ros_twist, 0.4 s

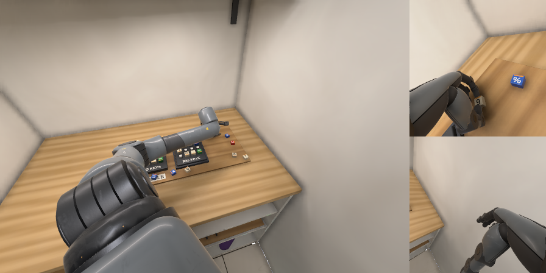R 449 -54 408, 0 0 -100, 100 -1 0, 96, tips 17 -13 122, 29 106 123, 6 107 125, -18 107 121. L 566 565 17, -1 1 -100, -65 -76 0, 7, tips 17 -29 107, 25 -61 108, 6 -44 73, -13 -40 65. Base. Head 50 42. Camera 104 64 608, 48 57 -67, 76 -65 0

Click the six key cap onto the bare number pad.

right_twist: {linear: {x: 0.000, y: 0.000, z: 0.000}, angular: {x: 0.00, y: 0.00, z: 0.00}}
right_gripper: {position: 0.096}
right_thumb: {thumb_x: 0.000, thumb_y: 0.000, thumb_z: 0.000}
right_index: {index_x: 0.000, index_y: 0.000, index_z: 0.000}
right_middle: {middle_x: 0.000, middle_y: 0.000, middle_z: 0.000}
right_ring: {ring_x: 0.000, ring_y: 0.000, ring_z: 0.000}
left_twist: {linear: {x: -0.008, y: -0.003, z: 0.054}, angular: {x: 0.00, y: 0.00, z: -0.15}}
left_gripper: {position: 0.000}
left_thumb: {thumb_x: 0.003, thumb_y: -0.021, thumb_z: -0.012}
left_index: {index_x: -0.002, index_y: 0.018, index_z: -0.013}
left_middle: {middle_x: 0.000, middle_y: 0.000, middle_z: -0.009}
left_ring: {ring_x: 0.000, ring_y: 0.000, ring_z: -0.007}
cmd_vel: {linear: {x: 0.000, y: 0.000}, angular: {z: 0.000}}
head: {pan: 0.00, tilt: 0.00}
